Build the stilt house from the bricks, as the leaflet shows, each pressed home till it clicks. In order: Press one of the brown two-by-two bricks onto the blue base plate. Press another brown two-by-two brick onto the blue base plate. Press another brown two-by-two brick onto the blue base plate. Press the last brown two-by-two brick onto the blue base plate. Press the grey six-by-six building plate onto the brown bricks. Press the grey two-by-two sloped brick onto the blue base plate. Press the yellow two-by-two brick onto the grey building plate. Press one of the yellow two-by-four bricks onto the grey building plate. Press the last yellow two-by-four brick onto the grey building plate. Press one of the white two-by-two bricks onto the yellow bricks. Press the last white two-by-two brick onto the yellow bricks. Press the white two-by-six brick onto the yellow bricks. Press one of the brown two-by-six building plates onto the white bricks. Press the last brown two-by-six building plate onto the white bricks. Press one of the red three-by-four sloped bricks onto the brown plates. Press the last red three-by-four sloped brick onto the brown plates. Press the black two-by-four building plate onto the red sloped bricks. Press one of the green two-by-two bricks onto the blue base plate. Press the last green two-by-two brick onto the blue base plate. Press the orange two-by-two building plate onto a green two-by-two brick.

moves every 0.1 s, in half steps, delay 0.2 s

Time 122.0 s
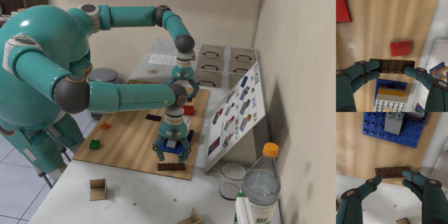C531 R511668459500600500600500507045t500469646i512530647m488531646e446594426 L519655537500600500599500485048t500533631i512468632m488468632e498593605

L489492398500510500500
L493506420
L497518454
L499522484
L500518500
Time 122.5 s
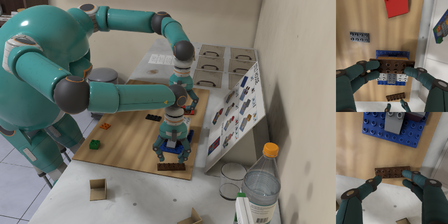C531 R511669459500600500600500507045t500469646i512530647m488531646e446594426 L517653509500600501597501476048t500533631i512468632m488468632e496593581

hold
hold
hold
hold
hold
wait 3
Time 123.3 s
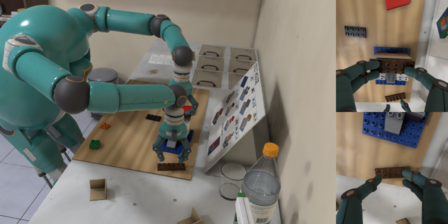C531 R511668459500600500600500507045t500469646i512530647m488531646e446594426 L517656509500600500597500476048t500533631i512468632m488468632e496594581

L498500500t500493496i500505498m500505498
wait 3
Rt500497501i500503501m500502501
Rt500487503i500513502m500512503
Rt500473503i500523502m500523503
Rt500462500i500536500m500536500
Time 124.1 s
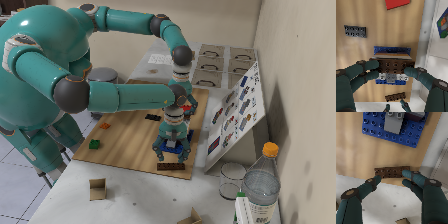C531 R511668459500600500600500507051t500465647i512534648m488534647e446594426 L516656509500600500597500476048t500533630i512468631m488468631e496594581

Rt500471498i500533498m500533498
Ri500522497
Rt500490497
Rt500494498m500503499
Rt500497499
